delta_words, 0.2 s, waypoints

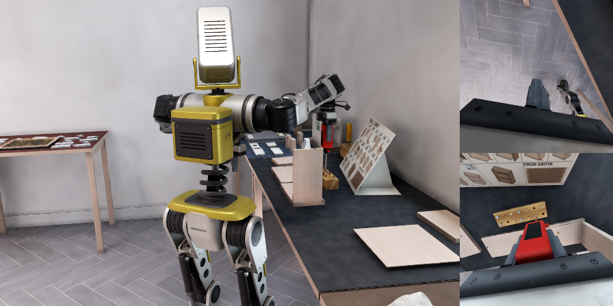R 415 402 1758, 0 100 -1, 10 -1 -99, 42. L 5 556 1827, 0 100 0, 72 0 -69, 0. Base. Camera 1432, -1 25 97, 100 3 0

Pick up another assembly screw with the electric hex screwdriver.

R up 1 near 1 close 10 L right 0 tipaway 0 open 1 B500500500
